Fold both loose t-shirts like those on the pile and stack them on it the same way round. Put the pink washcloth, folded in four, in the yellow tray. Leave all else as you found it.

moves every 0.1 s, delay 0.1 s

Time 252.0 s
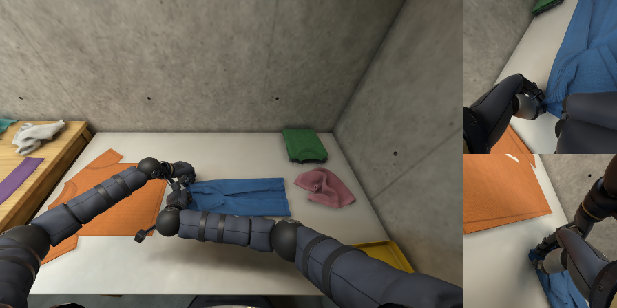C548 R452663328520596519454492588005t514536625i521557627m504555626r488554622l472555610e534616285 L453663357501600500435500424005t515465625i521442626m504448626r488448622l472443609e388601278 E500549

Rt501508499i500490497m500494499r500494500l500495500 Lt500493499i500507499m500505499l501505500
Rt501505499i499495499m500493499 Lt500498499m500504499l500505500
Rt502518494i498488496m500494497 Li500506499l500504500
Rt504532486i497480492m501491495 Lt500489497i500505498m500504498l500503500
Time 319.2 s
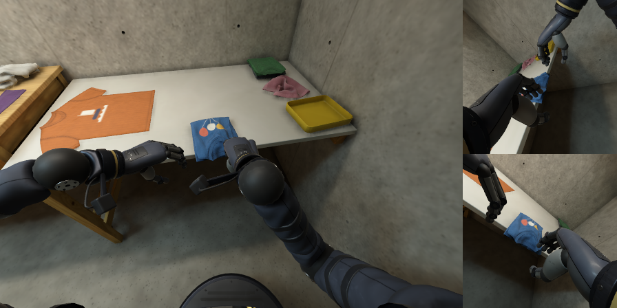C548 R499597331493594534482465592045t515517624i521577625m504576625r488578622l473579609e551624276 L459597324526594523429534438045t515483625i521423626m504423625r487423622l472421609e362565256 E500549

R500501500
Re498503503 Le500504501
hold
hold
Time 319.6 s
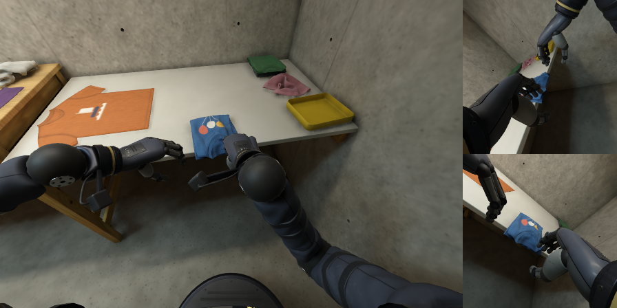C548 R499595331493594534482465592045t515517624i521577625m504576625r488578622l473579609e550623277 L459595324526594523429534438045t515483625i521423626m504423625r487423622l472421609e362564256 E500549

hold
hold
R504508506505500501500t500498500i500502500m500502500r500502500l500502500 L503508507504495496500m500499500r500499500
R507515511511500502500t500493500i500507500m500508500r500507500l500507500 L505515513507491492500t500508500i500493500m500492500r500492500l500493500
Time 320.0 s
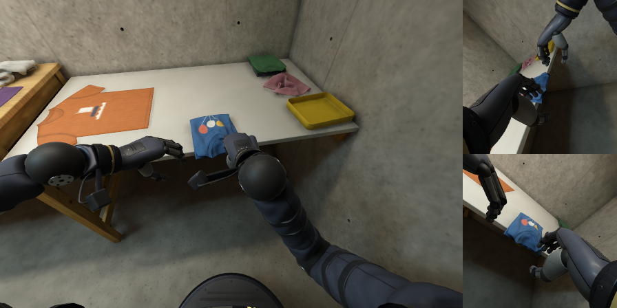C548 R499596333493593537482463591046t515516624i521577625m504577625r488578622l473579609e552624276 L460596325527593526432537437045t515483625i521423626m504423625r487423622l472421609e362565256 E500549

R508518513513500503500e540509479 L507518514509490491500
R508517513513500503500e540505481 L506517515510490492500
R508518513513500503500l500502500e535504478 L506517515511490492500l500498500
R508518513513500503500e530503475 L506517516511490492500
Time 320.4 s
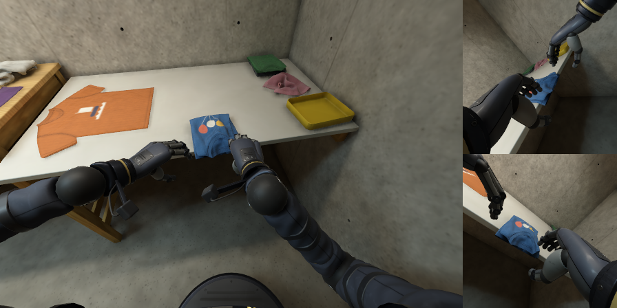C548 R503602339490584554484445582059t515510624i521584625m504584625r488584622l472586609e568627266 L463603332534584542447554434060t515491625i521416626m504416625r487415622l472413609e365577254 E500549

R507518513512500503500 L506517515511490492500
R508518513513500503500 L506517515511490493500
R508518514513500502500 L506518516512489494500
R507517513512500502500 L506517515511490495500
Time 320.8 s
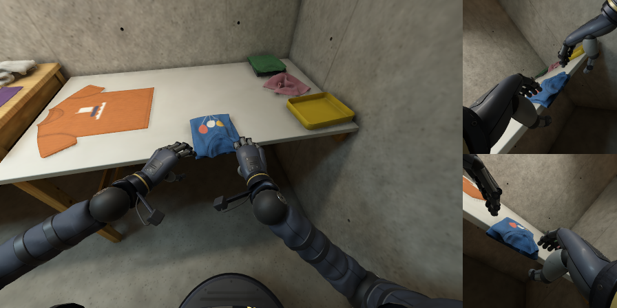C548 R506610345487572568486430571059t515510624i521584625m504584625r488584622l472587609e578628256 L466610340535572560464570438060t515491625i521416626m504416625r487415622l472413609e376600247 E500549

R504511508508500502500 L504511508507494497500
L501504503
R500500500500500500500
hold
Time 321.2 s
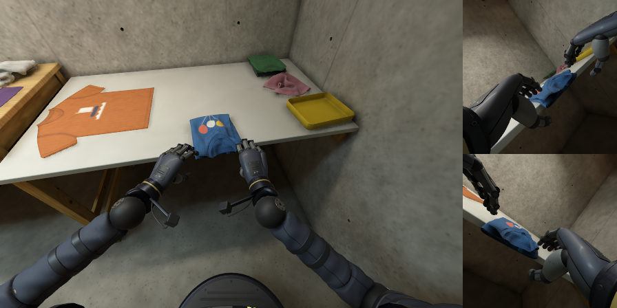C548 R507613347486567573487426566059t515510624i521584625m504584625r488584622l472587609e579628253 L467613342534567566470574441060t515491625i521416626m504416625r487415622l472413609e383609243 E500549

hold
R500502503502500500500t500496500i500504500m500503500r500503500l500503500 L503502502502499499500t500504500i500495500m500496500r500495500l501499500
R499504506504500501500t500488500i500512500m500511500r500512500l501507498 L505504505504498498500t500512500i500487500m500488500r500487500l500489497
R498506507505500501500t500488500i500512500m500512500r500512500l500508497 L506506506504498498500
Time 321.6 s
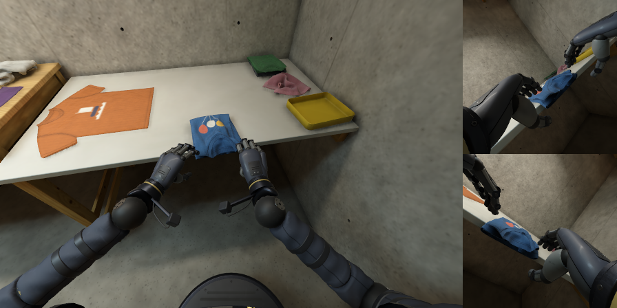C548 R507613349485565575488424564068t515506624i521589625m504588625r488589622l472591609e579628252 L468613343534564569472577442070t515495625i521410626m504411625r487410622l473410609e386612242 E500549

R498506508505500501500l500507497 L506506507504499498500m500492500
R498505508504500501500 L506505508504499498500
R498504509503500501500 L506504508503499499500
R498504509503500501500 L506503508502499499500
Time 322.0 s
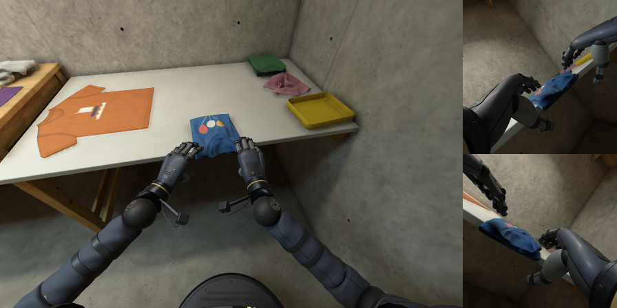C548 R506615353485560579489420559084t515497624i521596625m504597625r488597622l473595607e576629251 L470615347534560572474580446085t515503625i521403626m504403625r487403622l472402606e394618240 E500549

R498503510 L505503509502499499500
R498502510502500500500 L504502510502500499500
R497501511 L504501510
R497500512e497498511 L504500511
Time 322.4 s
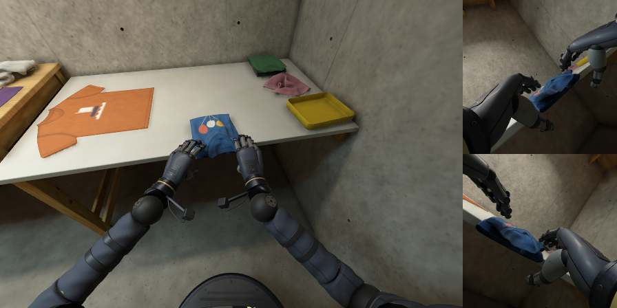C548 R505616357484557580489418556084t515497624i521596625m504597625r488597622l473595607e574630253 L472616351535558574476582448085t515503625i521403626m504403625r487403622l472402606e398621242 E500549

R497500514e497497514 L504500513
R497500516 L504500516
R496500517 L504500517
R497500517 L503500516
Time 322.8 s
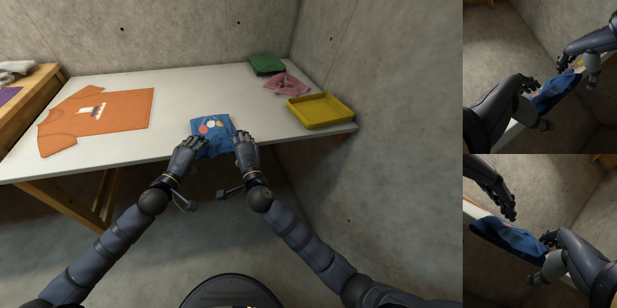C548 R503616364484557580489418556084t515497624i521596625m504597625r488597622l473595607e572629259 L474617357535558574476582448085t515503625i521403626m504403625r487403622l472402606e400622249 E500549

R497500515 L503500515
R498499512 L502500511
R498499508 L501499508
R499498504 L500498504
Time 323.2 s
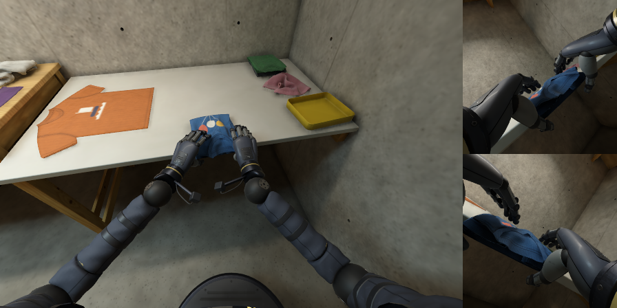C548 R502616369484558580489418556084t515497624i521596625m504597625r488597622l473595607e570628263 L475617362535558574475582448085t515503625i521403626m504403625r487403622l472402606e401621254 E500549

R500496501 L500496502e498498504
R500493500 L500493500e496497504
R500491500 L500491500e494496505
R500489500 L500489500e493495506
